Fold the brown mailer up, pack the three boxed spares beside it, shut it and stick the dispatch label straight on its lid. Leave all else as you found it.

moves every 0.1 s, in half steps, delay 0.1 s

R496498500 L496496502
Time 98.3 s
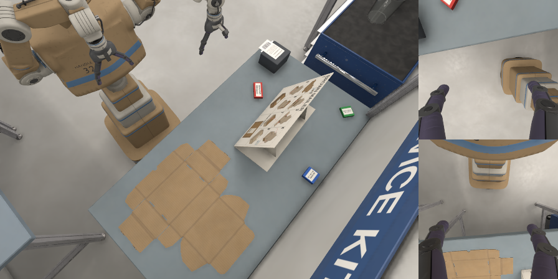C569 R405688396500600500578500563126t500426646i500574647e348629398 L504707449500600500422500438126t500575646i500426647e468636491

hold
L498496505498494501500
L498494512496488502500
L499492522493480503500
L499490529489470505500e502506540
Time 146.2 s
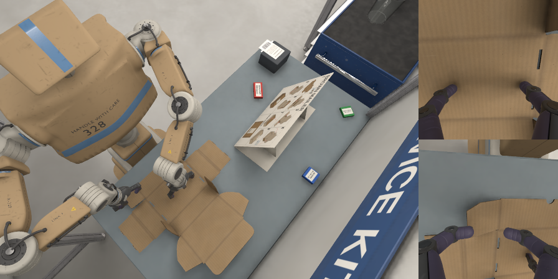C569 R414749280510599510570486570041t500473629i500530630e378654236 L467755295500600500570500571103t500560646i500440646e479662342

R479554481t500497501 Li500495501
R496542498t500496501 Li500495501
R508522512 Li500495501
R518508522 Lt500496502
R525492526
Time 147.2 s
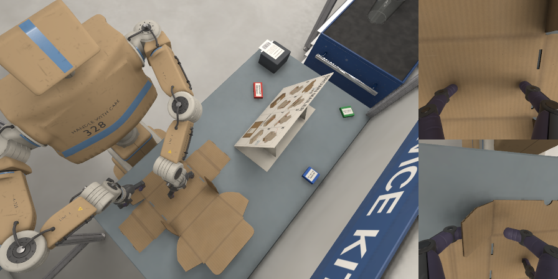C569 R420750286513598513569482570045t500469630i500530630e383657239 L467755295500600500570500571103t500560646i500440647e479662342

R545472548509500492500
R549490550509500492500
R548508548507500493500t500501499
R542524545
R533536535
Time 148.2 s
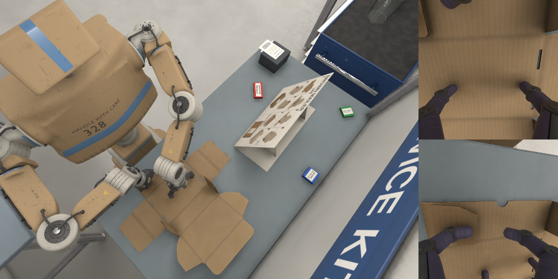C569 R437755304519596520568472568044t500470630i500530630e398664249 L467755295499600499570501571103t500560646i500440647e480662342

R462446462499500501500
R451456450496500504500 L497520503
R456474459t500499500 Lt500498501
R478490479
hold
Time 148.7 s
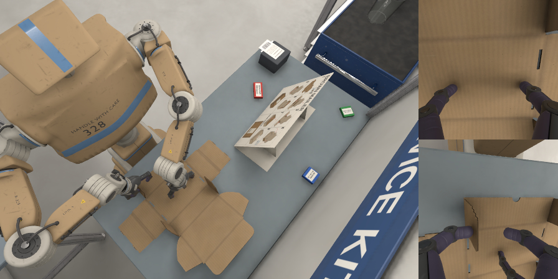C569 R427745294519597518568474569044t500469630i500530630e388655241 L467755295499600499570501571103t500560646i500440646e479662342

Lt500497502
R499498501
Rt500502500i500499500
R479508495488500514500t500514500i500488500
R448524485468500533500t500511500i500491500
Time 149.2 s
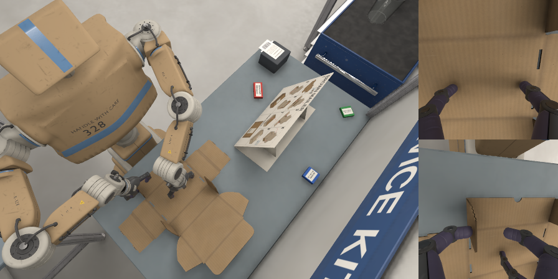C569 R426745293517597517568476569043t500470630i500530630e387655241 L467755295500600500570500571103t500560647i500441646e479662342

R450522484466500531500t500504500i500495500
R475508491t500499500i500495500
R492500497494500505500t500499500i500495500
Rt500501500 Lt500497500
Rt500504500i500495500
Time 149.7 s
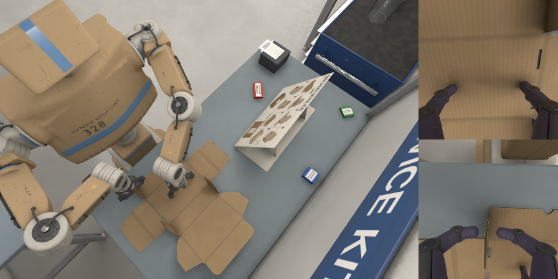C569 R418749290500600500570500571024t500478630i500518630e399653249 L467755295500600500570500571103t500560647i500440646e479662342

Rt500504500i500495500 Lt500497500
Rt500504500i500495500
Rt500504500i500495500 Lt500498501
Rt500504500i500495500
Rt500504500i500495500 Li500497501
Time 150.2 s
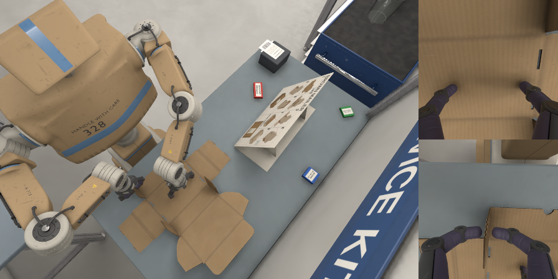C569 R418749290500600500570500571011t500484630i500512631e399653249 L467755295500600500570501571103t500560646i500440646e479662342

Rt500504500i500495500
Rt500504500i500495500
Rt500504500i500495500
Rt500504500
R504492496t500500499i500499499 Lt500497501
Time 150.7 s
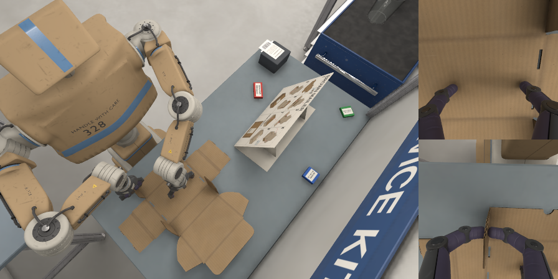C569 R418749290500600500570500571000t500489631i500506631e399653249 L467755295499600499570501571103t500560646i500441647e479662342

R512484489t500502497i500495496e495480494
R522478480t500505496i500490493e493476496
R528476471t500507495i500489492e489476491
R534480466t500507496i500490493
R537486463t500508496i500489493
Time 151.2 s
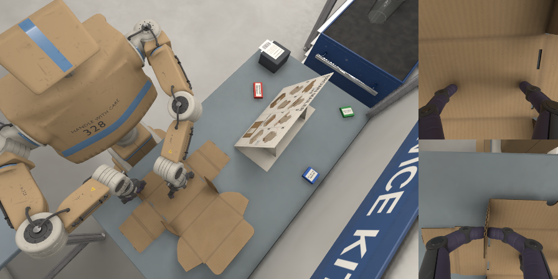C569 R424744285500600500570500571000t500489629i500505629e397648247 L467755295500600499570501572103t500560646i500440647e479662342

R538494462i500489494 Li500497500
R538504462
R535512462
R531518466 Lt500498501
R528524471
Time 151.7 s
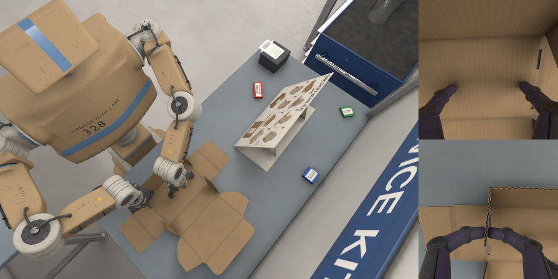C569 R433746275500600501570500571000t500490630i500505630e397649247 L467755295500600500570500572103t500559646i500440646e479662342

R523530475
R516524482
Li500498501
R494496505 Lt500499501
R482480516
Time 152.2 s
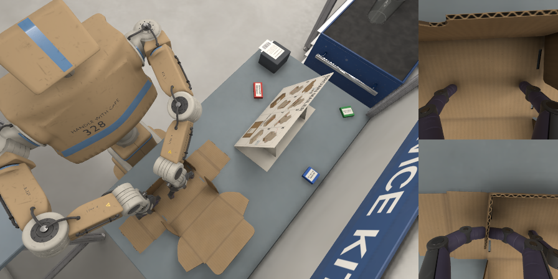C569 R437749272500600500570500571000t500490630i500505630e398652248 L467755295500600500570500572103t500560646i500440647e479662342

R472472526
R466474531t500506496
R474482525t500503498i500494497e497486500
R487492512t500499500i500500499e500488500 Li500498500
Rt500497500i500502499
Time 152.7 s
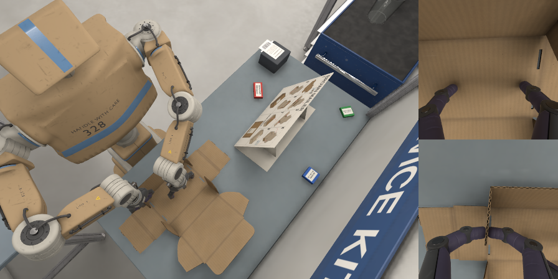C569 R431744278501600500570500571000t500490630i500506631e396648247 L467755294500600499570501572103t500560646i500440647e479662342

Rt500495500i500504499
Rt500489501i500513500
Rt500491500
Rt500496500i500509501
Li500498501
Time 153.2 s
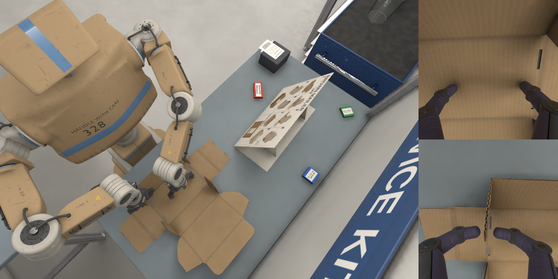C569 R431744278500600500570500571022t500479630i500518630e396648247 L467755294500600500570500572103t500560646i500440646e479662342

Lt500498500
Rt500501500
R499484496511514500500
R496460487527534502500
R492450474538546503500
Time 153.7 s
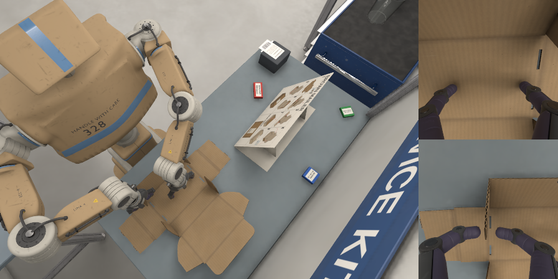C569 R430742277500600506575496566021t500481630i500518631e395648246 L467755295500600499570501572103t500560646i500440646e479662342

R490454463542550501500
R490466454542552501500 Li500499501
R491478446544552503500
R493492443542552504500 Lt500498501
R495502442541552503500
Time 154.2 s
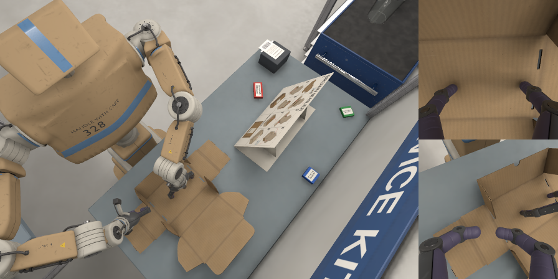C569 R428733265511589544597481515021t500481630i500518631e369651233 L467755294500600499570501572103t500560646i500440646e479662342

R499516443541552503500
R505526449541550500500
R511534457542552501500 Lt500498502
R515540464541552503500
R521546472541552503500 Li500498501
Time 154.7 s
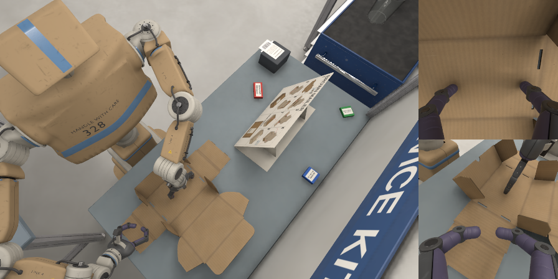C569 R431740252535568564592488462021t500481630i500518631e361665233 L467755294500600500570501572103t500561646i500441647e479662342

R525550480540554501500 Lt500497501
R520538489530540500500
R509516497513518499500
hold
hold
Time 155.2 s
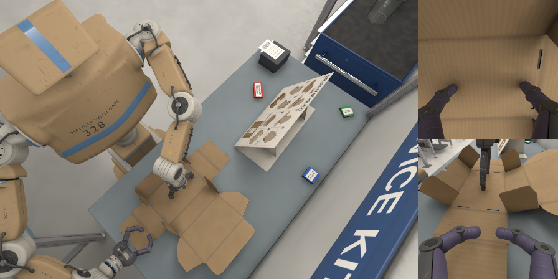C569 R435747249552555565578500437021t500481630i500518631e360677235 L467755294500600500570500572103t500560646i500441647e479662342

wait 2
Lt500497500
R501496504
hold
Li500498501
hold
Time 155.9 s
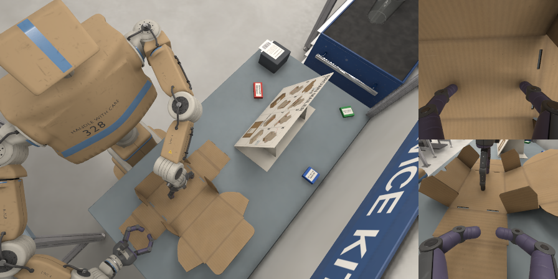C569 R435747249553555565578500437021t500481630i500518631e359677235 L467755294499600499570501572103t500560646i500440647e479662342

hold
Rt500499501i500501501
Rt500487508i500513508 Lt500497501
Rt500459512i500541513
Rt500438504i500568504
Rt500435491i500566493
Rt500454484i500549484
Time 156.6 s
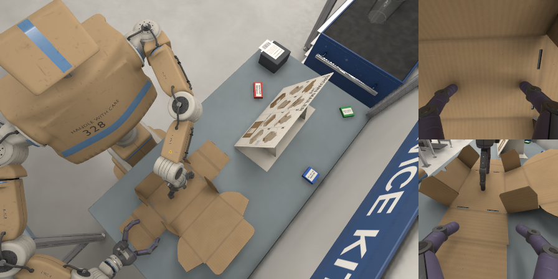C569 R435747249553555565578500437117t500433641i500567644e359677235 L467755294499600499570501572103t500560646i500440647e480662342

hold
hold
Lt500497502
R505504506
R521524519500494500500 Lt500496502
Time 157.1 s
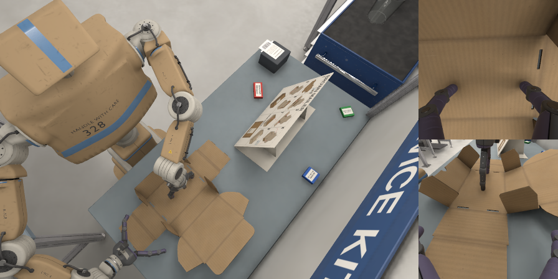C569 R435747249553555565578500437126t500399626i500602629e359677235 L467755294500600499570501572103t500560646i500441647e480662342

R537544534501488501500
R548546546501490504500e574526527 Lt500496501
R549536550501496504500
R544518547500496503500
R534502539499496499500 Lt500497500i500498500
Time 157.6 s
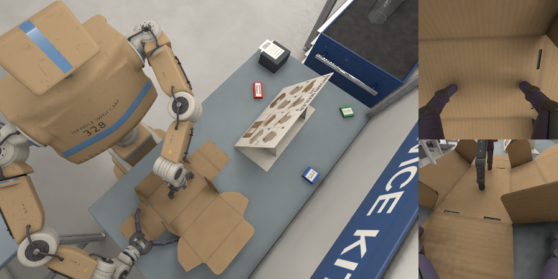C569 R446757260546554570583503444126t500399626i500602629e376683241 L467755294500600500570500572103t500560647i500440647e479662342

R510492531492498491500
R488484525485500484500
R478478523485500481500
R476480527488500484500
R476486527 Li500498501
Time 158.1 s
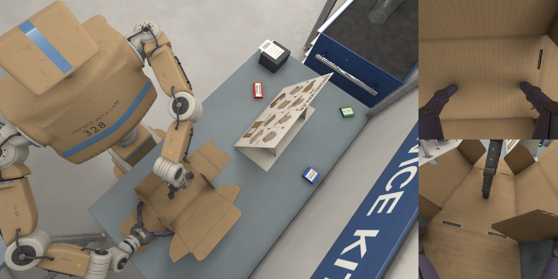C569 R445755265552556565582489444126t500399626i500603628e365684239 L467755294500600499570501572103t500560646i500441646e480662342

R478492526497498497500
R482498522
R485500519
R491500514501498501500
Ri500498502
